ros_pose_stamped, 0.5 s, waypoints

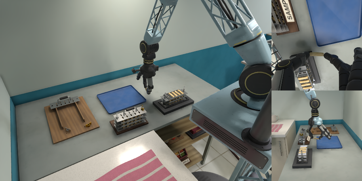R 609 101 939, 0 0 -100, 93 -37 1, 47, tips 0 -36 175, 30 119 162, 0 34 178, -30 122 160. Base. Camera -162 745 1590, 67 -49 -56, -58 -82 1
pose: {position: {x: 0.6086, y: 0.1011, z: 0.9387}, orientation: {x: 0.828, y: 0.560, z: 0.000, w: 0.003}}
gripper: {position: 0.0465}
thumb: {thumb_x: 0.0000, thumb_y: -0.0359, thumb_z: 0.1754}
index: {index_x: 0.0303, index_y: 0.1188, index_z: 0.1619}
middle: {middle_x: 0.0000, middle_y: 0.0339, middle_z: 0.1780}
ring: {ring_x: -0.0303, ring_y: 0.1215, ring_z: 0.1599}
base: {forward: 0.0000, left: 0.0000, turn_left: 0.000}

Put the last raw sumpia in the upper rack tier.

pose: {position: {x: 0.5250, y: 0.0296, z: 0.9806}, orientation: {x: 0.765, y: 0.644, z: -0.006, w: 0.000}}
gripper: {position: 0.0436}
thumb: {thumb_x: 0.0000, thumb_y: -0.0346, thumb_z: 0.1751}
index: {index_x: 0.0303, index_y: 0.1187, index_z: 0.1620}
middle: {middle_x: 0.0000, middle_y: 0.0316, middle_z: 0.1771}
ring: {ring_x: -0.0303, ring_y: 0.1215, ring_z: 0.1601}
